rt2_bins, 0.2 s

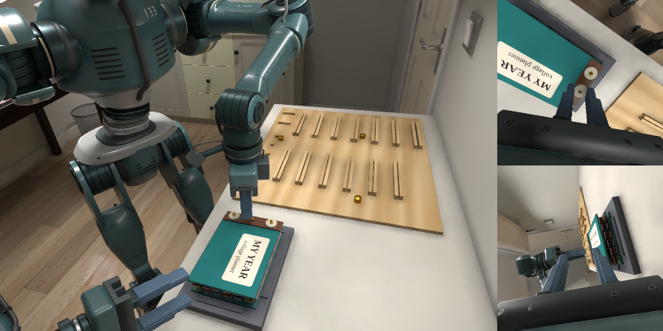R 557 -209 105, 7 99 -14, 5 -14 -99, 40. L 479 -7 83, 0 -1 -100, -73 69 0, 19. Base. Camera 863 -327 521, -63 54 -56, 68 73 -6

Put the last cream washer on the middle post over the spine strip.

0 128 128 128 128 128 128 163 132 132 126 128 128 128 255 128 128 128
